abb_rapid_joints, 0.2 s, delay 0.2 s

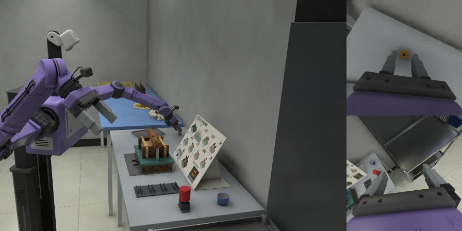R joints 144 89 84 92 52 110 -27, 470 -558 1246, 74 -5 -67, -10 -99 -4, 94. L joints 105 71 45 63 76 39 28, 577 691 825, 48 35 -80, 59 -81 0, 41. Torso joints 696. Base. Camera 759 -1408 1526, -10 96 -27, 99 11 3
T_ROB_R: MoveAbsJ [144.1,89.4,83.9,92.3,52.0,109.6,-26.9], vmax, fine, tool0;
T_ROB_R: g_MoveTo 94.0;
T_ROB_L: MoveAbsJ [105.2,71.0,45.0,62.8,75.9,38.6,27.9], vmax, fine, tool0;
T_ROB_L: g_MoveTo 40.7;
Set_torso [695.6];
Set_base [0.0,0.0,0.0];

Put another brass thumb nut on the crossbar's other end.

T_ROB_L: MoveAbsJ [95.1,64.5,48.3,51.7,87.9,34.0,22.1], vmax, fine, tool0;
Set_base [-0.2,0.0,0.0];
